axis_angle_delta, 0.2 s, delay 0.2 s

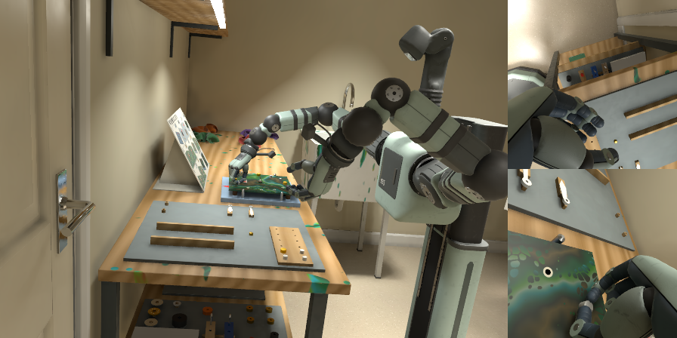R 555 -357 48, 2 1 -100, 73 68 2, 2, tips 15 28 91, 15 47 92, 5 38 53, -9 36 47. L 473 334 268, 56 -79 -24, 14 -19 97, 25, tips 12 -21 105, 18 -58 106, 4 -58 106, -10 -58 102. Base. Camera 622 1200 500, -8 -97 -24, -99 6 9

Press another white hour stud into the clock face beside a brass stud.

right position: -0.1 0.3 1.3; gripper: 0.5; thumb: 0.0 -0.2 0.0; index: 0.0 0.1 0.0; middle: 0.0 0.0 0.1; ring: 0.0 0.0 0.0
left position: 0.0 0.0 0.0; gripper: 2.5; thumb: 0.0 0.0 0.0; index: 0.0 0.0 0.0; middle: 0.0 0.0 0.0
base: 0.0 0.0 0.0
